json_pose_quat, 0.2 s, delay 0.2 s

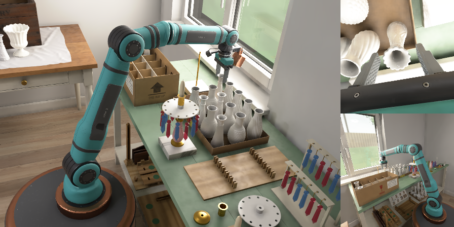R 841 28 147, 0 0 -100, 19 98 0, 66. Base. Camera -269 -1169 962, 47 69 -55, 85 -53 6
{"arm": {"position": [0.841, 0.028, 0.147], "rotation": [0.002, 0.094, 0.996, -0.001], "gripper": 0.066}, "base": [0.000, 0.000, 0.000]}

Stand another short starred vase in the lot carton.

{"arm": {"position": [0.840, 0.027, 0.147], "rotation": [0.001, 0.094, 0.996, -0.001], "gripper": 0.024}}
